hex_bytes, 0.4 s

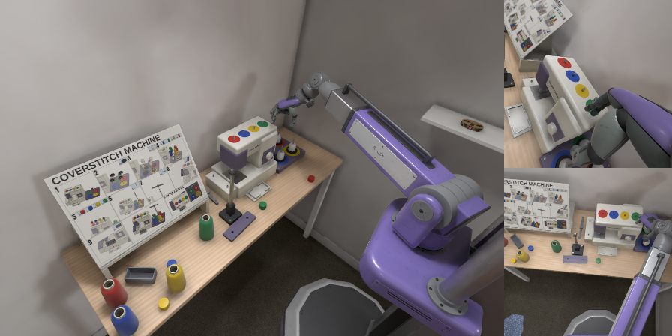R 184 612 997, -1 100 0, -96 -1 28, 65, tips 15 7 122, 24 87 123, 6 88 123, -8 32 78, -18 32 70. Base. Camera 921, 6 66 75, 100 -8 0

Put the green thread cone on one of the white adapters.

C979A28007EE7E983B4CE800800800800800800800800800800800800800800800800800800
